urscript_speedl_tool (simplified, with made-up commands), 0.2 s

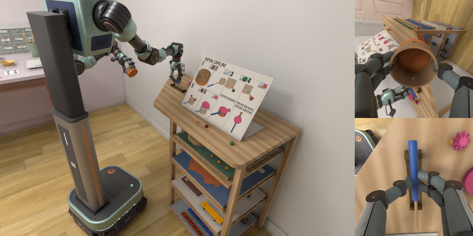R 6 582 1499, 0 100 0, 81 0 58, 5, tips 0 -10 145, 12 13 146, -12 13 146. L -304 491 1427, 61 53 -59, -38 85 37, 63, tips 0 41 145, 12 -40 147, -12 -40 147. Base. Camera 1544, 2 52 86, 100 -3 0

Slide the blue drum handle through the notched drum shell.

right: speedl(in_tool([0.000, -0.001, -0.045, 0.00, 0.00, 0.00]), a=5)
right: rq_move(255)
right: set_thumb([0.000, 0.000, 0.000])
right: set_index([0.000, 0.000, 0.000])
right: set_middle([0.000, 0.000, 0.000])
left: speedl(in_tool([0.000, 0.000, 0.000, 0.00, 0.00, 0.00]), a=5)
left: rq_move(157)
left: set_thumb([0.000, 0.000, 0.000])
left: set_index([0.000, 0.000, 0.000])
left: set_middle([0.000, 0.000, 0.000])
set_base([0.000, 0.000, 0.00])
